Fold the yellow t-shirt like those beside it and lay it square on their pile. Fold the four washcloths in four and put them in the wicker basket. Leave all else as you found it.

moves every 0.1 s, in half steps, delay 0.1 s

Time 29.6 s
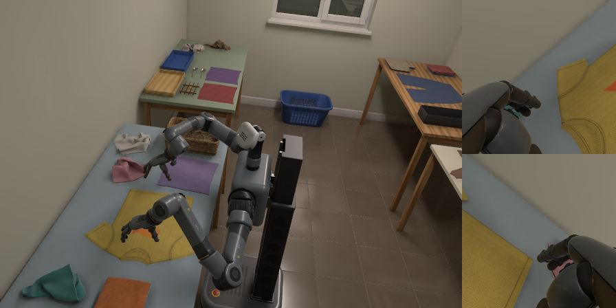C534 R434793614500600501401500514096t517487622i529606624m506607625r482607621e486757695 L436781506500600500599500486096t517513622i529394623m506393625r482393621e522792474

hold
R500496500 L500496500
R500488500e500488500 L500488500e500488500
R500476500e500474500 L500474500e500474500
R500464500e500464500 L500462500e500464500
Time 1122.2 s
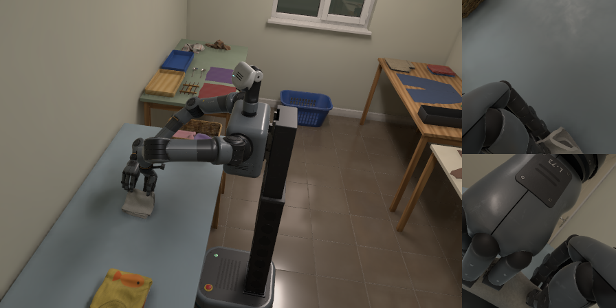C534 R406804601493586450484449415003t520540623i525560626m506559626r487551621e476739691 L427805598493585448491448415003t513469624i524450625m506448624r487451621e447697539

R507532539473500505500 L508530538472500504500e486524594
R505528538473500505500 L508526538473500505500e492528584
R505524532476500505500 L508524535476500505500e498528578
R505522530479500502500i498478491 L507522531480500503500
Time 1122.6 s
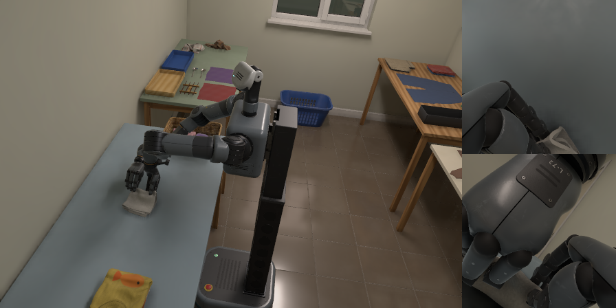C534 R407810609490574434486433427003t520540622i525560626m506559626r487551621e481749690 L428811605491572432493431428003t513469624i524451625m506448623r487451621e445702557

R503518523482500502500 L505518527483500503500
R503514520487500502500 L505514521486500503500
R502508510493500502500m500488494 L505510513
L502504504497500500500
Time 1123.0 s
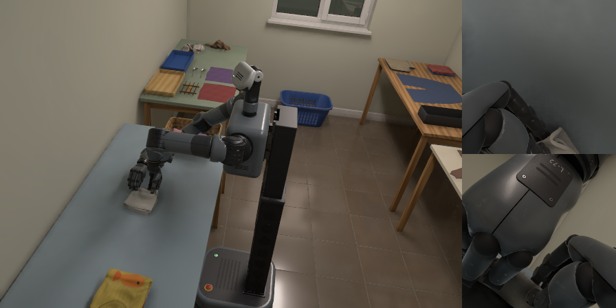C534 R407813614489566425487425436003t520541622i525561626m506559626r487550621e483754685 L428814610490564424494423436003t513469624i524451625m506448623r487451621e446707566

R500500500r500499500
hold
hold
hold
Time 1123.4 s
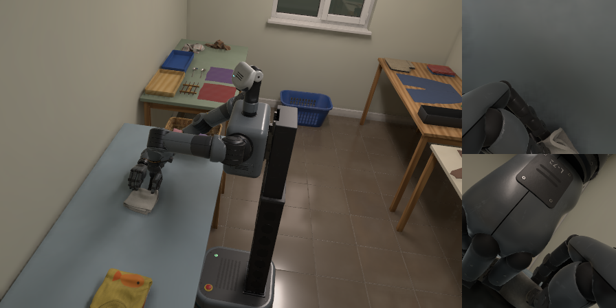C534 R407813614489565425487424436003t520541622i525561626m506559626r487550621e483754685 L428814610490564423494423437003t513469624i524451625m506448623r487451621e446707566

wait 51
Rt501525488 Lr500504498
Rt500519491i499482493m500491495r500503500 Lt506470489i499513494m500504498r500500499
Rt499504498i500494497m500499498r499507500 Lt505486496i500498499m500494500r499493500
Rt497488501i501505499m500507499r499516500 Lt504502499i501484500m500486501r498483500
Rt497485502i501508499m500508499r499513500 Lt504507500i502483501m500485501
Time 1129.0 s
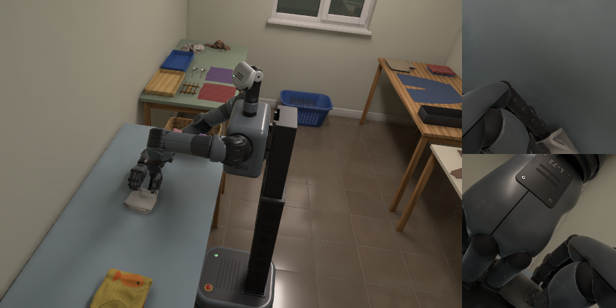C534 R407813614489565425487424436006t519539622i525561626m506561626r487554621e483754685 L428814610490564424494423437006t513468624i524446625m506444624r487446621e446707566

Rt497484501i501508499m500508499 Lt503509500i502484499m500488501r499489500
Rt499491500m500504499r499506500 Li501492499m500494500r499494500
Rt500498500i500501500m500501500 Lt500502500i500498499m500499500r500497500
Li500501500r500499500
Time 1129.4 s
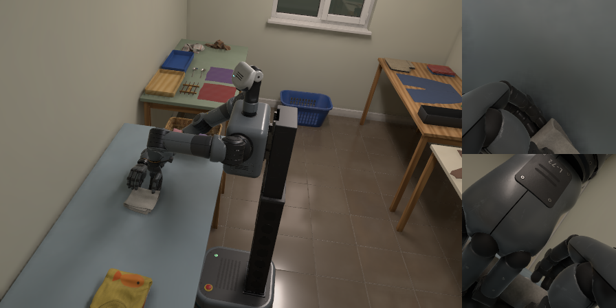C534 R407813614489565425487424436030t516523623i526569624m506569624r486567621e483754685 L428814610490563423494423437029t517476623i526430624m506431624r485431621e446707566

Lt500499500
Rt500501500 Li500501500
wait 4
Lm500501500
hold
hold
R502496516 L505496515499500501500
R505492530 L508490529
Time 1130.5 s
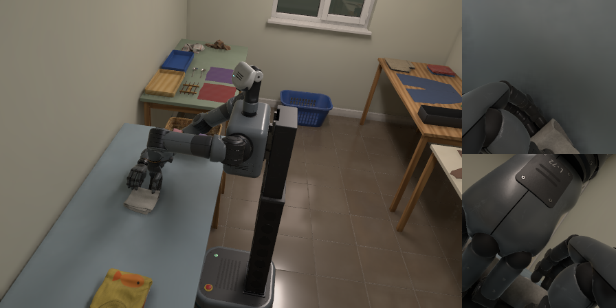C534 R407813614489565425487424436028t517525624i526569625m506569625r485569621e483753686 L428814611490563423494423437027t517475624i526431624m506432625r485431621e446707567

R505482538504500498500 L508480538506502500500
R505472535510500498500 L507470537511500500500
R504464528516500498500 L505462527518498498500
R503462517518500498500 L505456513523498497500
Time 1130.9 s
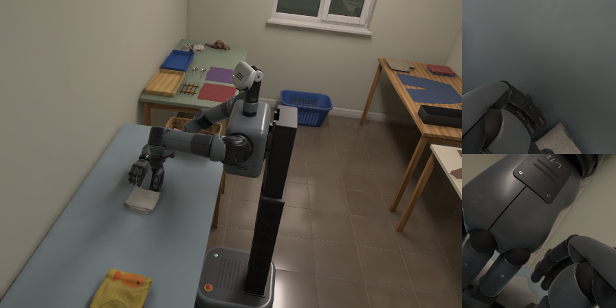C534 R408809622489569428486428432028t517525624i526569625m506569625r485569621e485748697 L430809619489567427494426433027t517475624i526431624m506432625r485431621e446705567

R503466508518500498500 L503452497525494496500e494458442
R503474503517500497500 L502454483527492498500m500499500
R504480501517500497500 L505454472528490496500
R506482500518500498500 L509454464528490496500
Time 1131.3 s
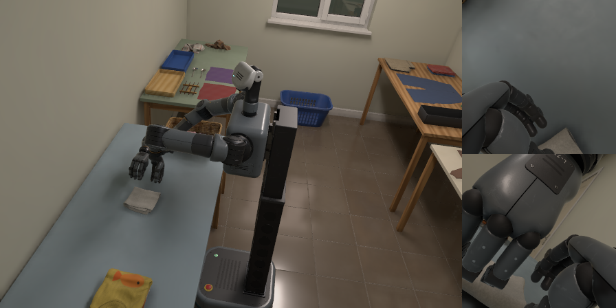C534 R409803624491578439485438423028t517525624i526569625m506569625r485569621e485739705 L431800618493580441496441420027t517475624i526431624m506431625r485431621e446696552

R507484498520500499500 L512458456531490496500
R508486497518500498500 L511462450531488496500
R508490497517500497500 L511466447527486498500
R506492497516500498500 L510468446521486498500e539478410
